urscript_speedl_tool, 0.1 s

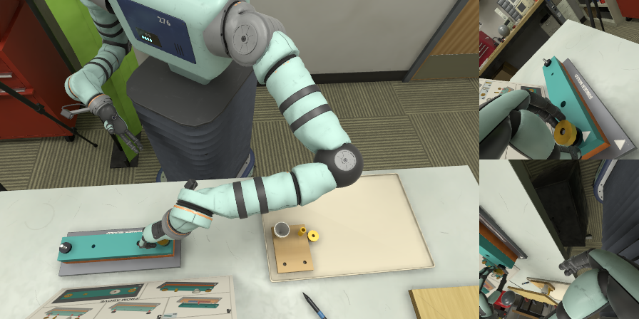R -289 659 431, 56 -25 -79, 42 91 1, 81, tips 13 -10 103, 18 89 104, 3 90 105. L -163 704 180, 2 100 1, 97 -2 26, 37, tips 13 -15 104, 18 -64 106, 4 -64 105. Base. Camera 792, 3 87 50, 100 -3 0

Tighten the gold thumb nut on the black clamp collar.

speedl(in_tool([0.000, 0.000, 0.000, 0.00, 0.00, 0.00]), a=5) # right
rq_move(0) # right
set_thumb([0.000, 0.000, 0.000]) # right
set_index([0.000, 0.000, 0.000]) # right
set_middle([0.000, 0.000, 0.000]) # right
speedl(in_tool([0.000, 0.000, 0.000, 0.04, 0.02, -2.07]), a=5) # left
rq_move(138) # left
set_thumb([0.000, 0.000, 0.000]) # left
set_index([0.000, 0.000, 0.000]) # left
set_middle([0.000, 0.000, 0.000]) # left
set_base([0.000, 0.000, 0.00])
